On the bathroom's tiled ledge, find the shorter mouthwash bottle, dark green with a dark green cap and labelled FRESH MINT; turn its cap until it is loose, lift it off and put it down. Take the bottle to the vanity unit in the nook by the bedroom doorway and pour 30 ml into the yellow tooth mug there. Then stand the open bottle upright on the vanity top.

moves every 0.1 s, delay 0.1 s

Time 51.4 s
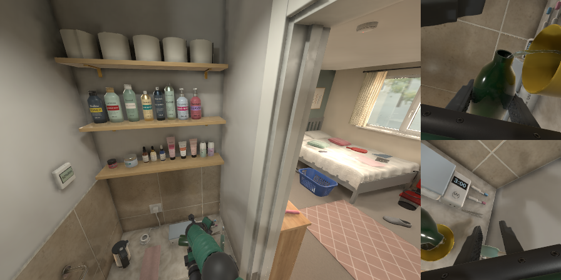C520 R497704407531571564552431551033e502613302 L462719403470501595503600500057e470651298

hold
hold
hold
L500497498500500501500
hold
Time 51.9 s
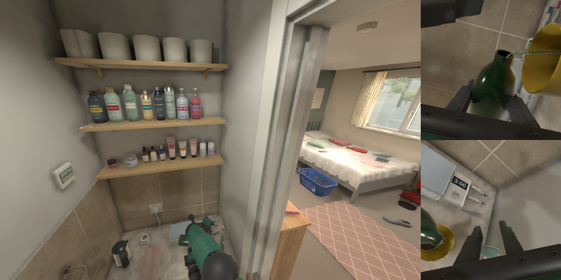C520 R497704407531571564552431551033e502613302 L462719403470500595501600501057e470652298

hold
hold
hold
hold
hold
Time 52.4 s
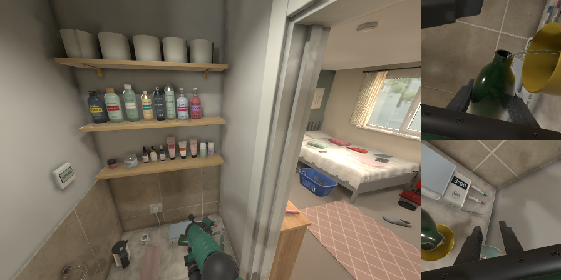C520 R497704407531571564552431551033e502613302 L462719403470500595501600500057e470652298

hold
L500497499
L500497499500500501500
hold
hold
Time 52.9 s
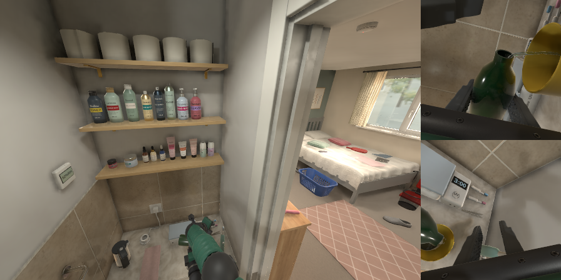C520 R497704407531571564552431551033e502613302 L462719403470500595500600500057e470652298

hold
hold
hold
hold
hold
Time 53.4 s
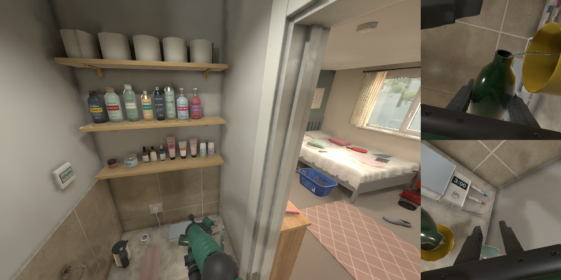C520 R497704407531571564552431551033e502613302 L462719403470500595500600500057e470652298

hold
hold
hold
hold
hold
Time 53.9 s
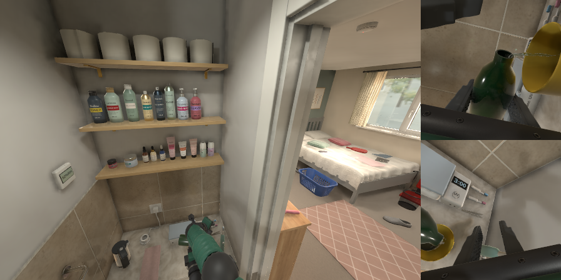C520 R497704407531571564552431551033e502613302 L462719403470500595500600500057e470652298

L500498499500500499500
L500501499499500493500
L499504498499500485500
L499505498499500481500
L500505499498501482500
